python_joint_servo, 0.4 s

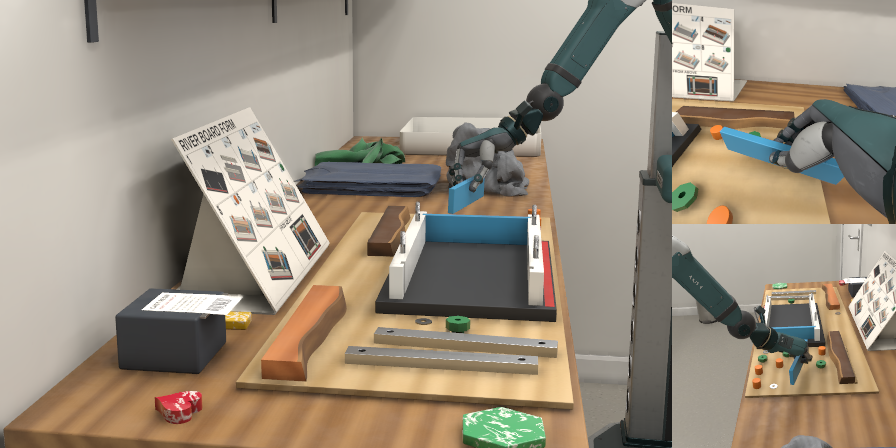R joints 68 20 126 -16 50, 297 -503 92, 56 -17 -81, -28 -96 0, 7, tips 15 34 125, 21 55 126, 4 57 126. Torso joints 595. Base. Camera 2220 -321 462, -95 -22 -23, -23 97 -1
arm.servo_j([1.195, 0.352, 2.191, -0.272, 0.877])
arm.gripper.move(0.007)
arm.move_thumb(0.015, 0.034, 0.125)
arm.move_index(0.021, 0.055, 0.126)
arm.move_middle(0.004, 0.057, 0.126)
torso.move(0.595)
base.move(0.000, 0.000, 0.000)

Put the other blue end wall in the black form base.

arm.servo_j([1.349, 0.288, 2.159, -0.176, 0.876])
arm.gripper.move(0.000)
arm.move_thumb(0.016, 0.048, 0.120)
arm.move_index(0.020, 0.045, 0.122)
arm.move_middle(0.004, 0.053, 0.124)
